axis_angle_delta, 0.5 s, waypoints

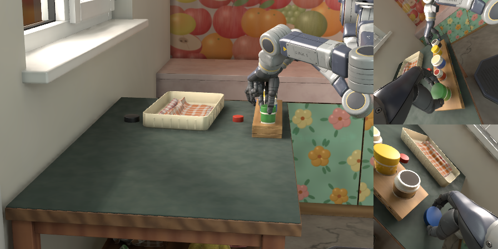R 379 -188 796, 0 0 -100, 97 24 0, 47, tips 15 14 124, 24 76 125, 6 76 125, -10 43 56, -22 41 51. L 363 165 861, 0 0 -100, -28 96 -1, 34, tips 15 -21 124, 23 -70 125, 7 -68 125, -10 -43 56, -22 -41 51. Base. Camera 368 1914 1278, 12 -96 -26, -99 -13 0

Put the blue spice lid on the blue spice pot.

right position: 0.0 0.0 0.0; gripper: 3.2; thumb: 0.0 1.2 -0.2; index: -0.1 -0.5 0.0; middle: 0.0 -0.6 -0.1; ring: 0.0 0.0 0.0; little: 0.0 0.0 0.0
left position: 0.0 0.1 -0.1; rotation: 0.77 0.63 -0.07 0.7; gripper: 1.9; thumb: 0.5 -4.5 -1.9; index: -0.3 2.3 -0.7; middle: -0.1 2.0 -0.8; ring: 0.0 0.0 0.0; little: 0.0 0.0 0.0
base: 0.0 0.0 0.0
